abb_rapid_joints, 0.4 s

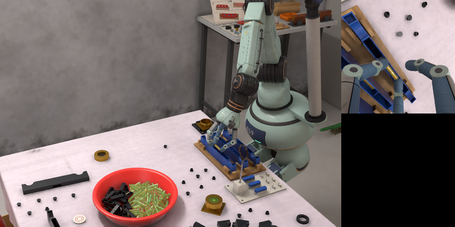R joints -39 10 118 -51 32 142, 420 245 75, 43 -2 -90, 41 -89 22, 38, tips 0 -29 147, 20 12 145, -25 15 147. Torso joints 85. Base. Camera 1342 1534 1068, -43 -76 -48, -87 48 1
MoveAbsJ [-39.2,9.9,118.1,-50.9,31.8,141.8], vmax, fine, tool0;
g_MoveTo 37.6;
Set_thumb [0.0,-28.6,147.0];
Set_index [19.9,11.6,145.2];
Set_middle [-24.6,15.0,147.2];
Set_torso [84.6];
Set_base [0.0,0.0,0.0];

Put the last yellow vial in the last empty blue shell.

MoveAbsJ [-39.3,10.5,118.2,-51.9,31.7,143.4], vmax, fine, tool0;
g_MoveTo 22.5;
Set_thumb [0.0,-25.0,146.0];
Set_index [20.3,11.6,145.7];
Set_middle [-21.6,10.7,145.9];
Set_base [0.0,-0.1,0.0];
